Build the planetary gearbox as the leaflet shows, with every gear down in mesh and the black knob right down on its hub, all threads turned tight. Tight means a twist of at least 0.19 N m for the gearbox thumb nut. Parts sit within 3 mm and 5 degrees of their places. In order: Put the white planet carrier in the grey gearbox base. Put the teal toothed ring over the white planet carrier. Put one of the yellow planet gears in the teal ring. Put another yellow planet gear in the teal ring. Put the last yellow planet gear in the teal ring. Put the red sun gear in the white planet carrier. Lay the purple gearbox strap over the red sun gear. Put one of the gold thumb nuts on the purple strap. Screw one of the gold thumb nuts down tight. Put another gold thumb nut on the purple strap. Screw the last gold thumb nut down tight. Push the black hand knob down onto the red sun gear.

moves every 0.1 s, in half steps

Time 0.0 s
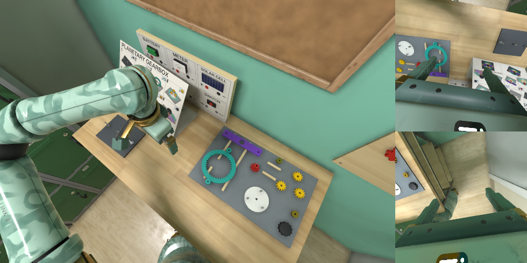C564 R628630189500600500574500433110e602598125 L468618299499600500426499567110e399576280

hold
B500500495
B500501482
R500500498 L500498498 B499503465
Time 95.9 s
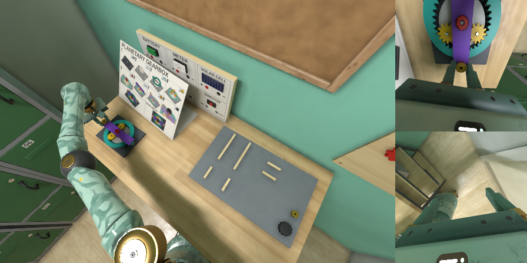C564 R624651133500600500546500411110e582623081 L382683354500600500419500441024e404629285

L500506498500614500500
L500506498498614498500e504518502
L500506498498614498500
L500506498498614498500
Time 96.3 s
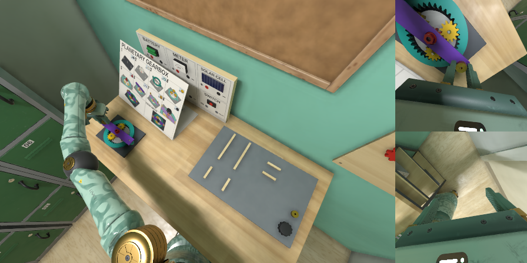C564 R624651133500600500545500411110e582623081 L382683354500600501402500519024e404632285

L500506498498614500500
L500506498498614500500
L500506498500614498500
L502506498500614498500
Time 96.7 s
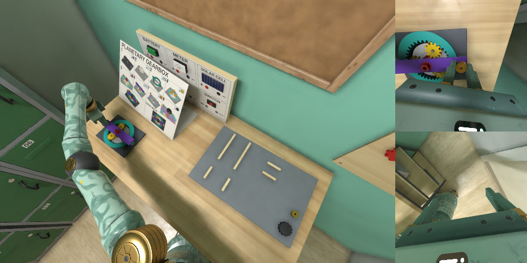C564 R624651133500600500546500411110e582623081 L382683354500600501447499585024e405633285

L502506498500614498500e504520502
L502506496498614498500
L502506496498614500500
L500506496498614500500
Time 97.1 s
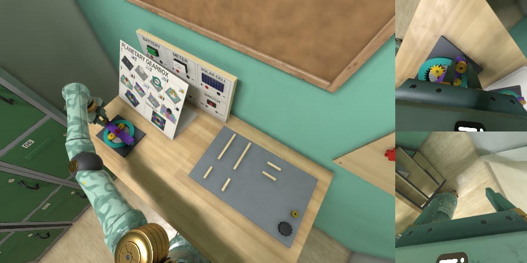C564 R624651133500600500546500411110e582624081 L382683354499600501525500597024e405636285

L500506498500614498500
L500506498498614498500
L502506498498614498500
L502506498498614498500
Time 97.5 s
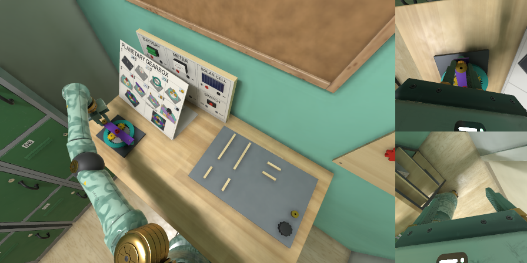C564 R624651133500600500546500411110e582624081 L382683354499600500588500547024e406637286

L502504498500608498500
L502504498500570498500
hold
hold
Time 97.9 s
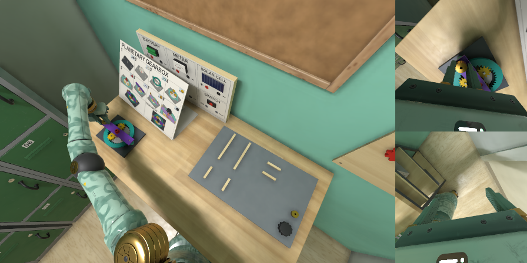C564 R624651133500600500546500411110e582624081 L381683353499600501600501509024e406638286

hold
L502504500498500498510
hold
hold
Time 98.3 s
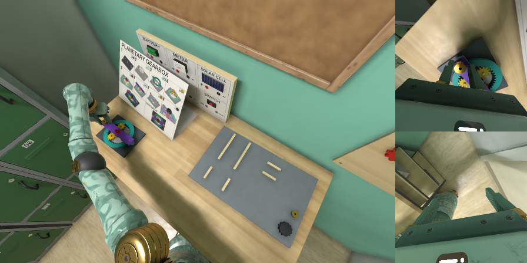C564 R624651133500600500545500411110e582624081 L382684354500600500600500508034e407638286

L500500498
L500500498500478500500
L500500498500434500500
L498498500500402502500
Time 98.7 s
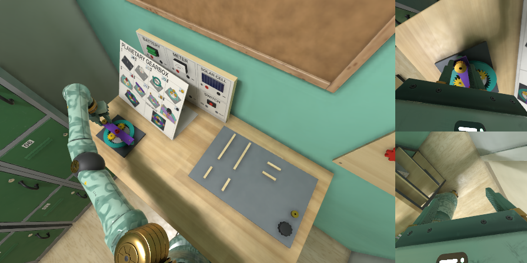C564 R624651133500600500546500411110e582624081 L382684353500600500592500538034e406638286

L498498500500392502500
L500498500500390502500
L498498500500388502500
L498498500500388500500e502502500
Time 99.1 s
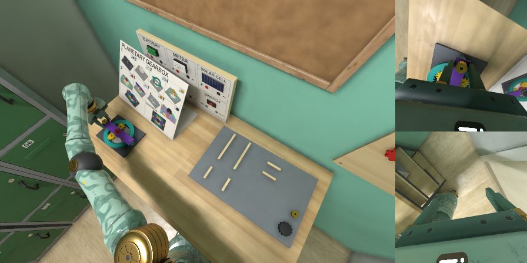C564 R624651133500600500546500411110e582624081 L382684354500600500536500593034e405636286

L498500500500390500500
L500500500500390502500
L500498498500390502500
L500498498500390500500
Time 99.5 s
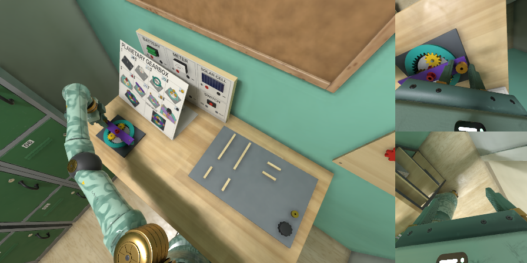C564 R624651133500600500546500411110e582624081 L382684353500600500458500591034e405636285

L498500500500390500500
L498500500500388500500
L500498500500390500500
L498498498500392502500
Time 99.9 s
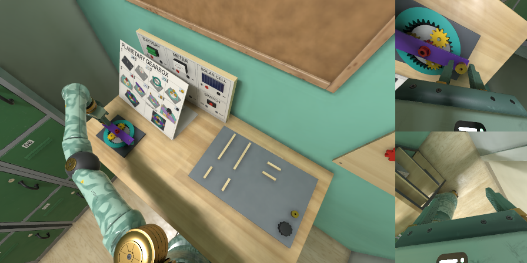C564 R624651133500600500546500411110e582624081 L382684354500600500405500533034e405633285

L500498500500390502500
L500498500500390500500
L500498500500390500500
L498498500500390500500
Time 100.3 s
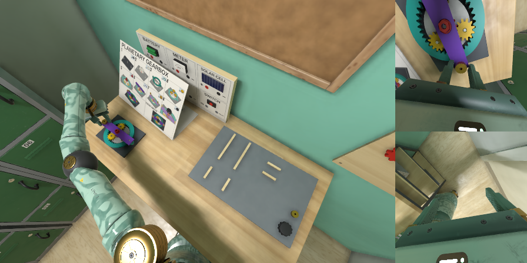C564 R624651133500600500546500411110e582624081 L382684353500600500411499455034e404631285

L498498500502390500500
L498498500502390500500
L498498498500390500500
L500500500500390500500
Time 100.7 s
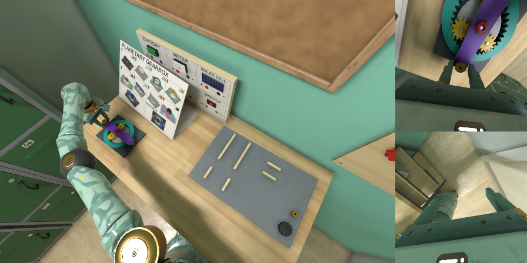C564 R624651133500600500546500411110e582624081 L382684353500600500471500404034e404628285

L500500500500390500500
L500498500502390500500
L500498500502388502500
L498498500500414500500e502500500
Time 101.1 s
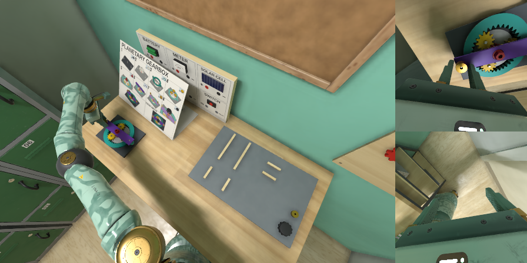C564 R624651133500600500546500411110e582624081 L382684353500600500548500412034e404626284

L498498500500456500500
L500500500
hold
L500498498500502500473
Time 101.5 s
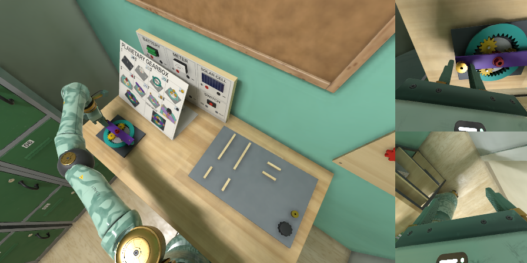C564 R624651133500600500546500411110e582624081 L382684353500600500557500418034e404626285

hold
L498500500
hold
L498500500500524500500
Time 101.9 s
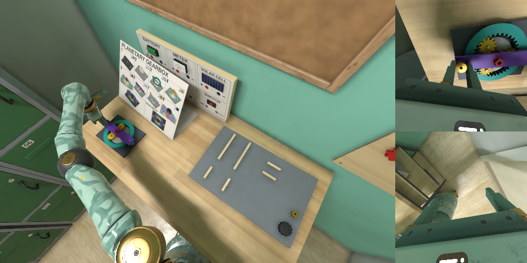C564 R624651133500600500546500411110e582624081 L382684353500600500555500417024e404626285

L500500500500568500500
L500500500500602500500
L500502500500614498500
L500502498498614498500
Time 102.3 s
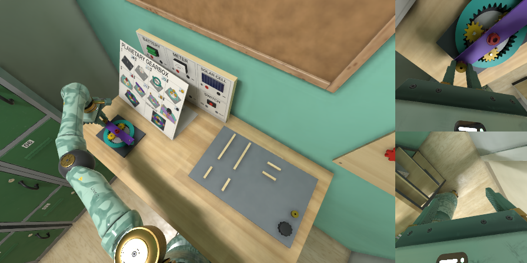C564 R624651133500600500546500411110e582624081 L382683354500600500487500401024e404628284

L500502498498614500500
L500502498500614500500
L500502498498614500500
L500504498498612500500
